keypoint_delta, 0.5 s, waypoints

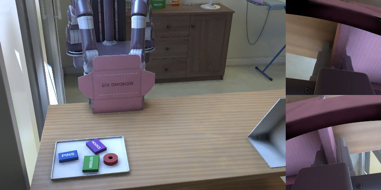R -237 725 1336, -4 100 0, -99 -4 -16, 15. L -7 731 1378, 6 100 1, -98 6 -17, 16. Base. Camera 1514, 0 46 89, 100 -1 0

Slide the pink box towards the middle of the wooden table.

R558502509494500500503499502 L556505510508499502499499501 B502501500
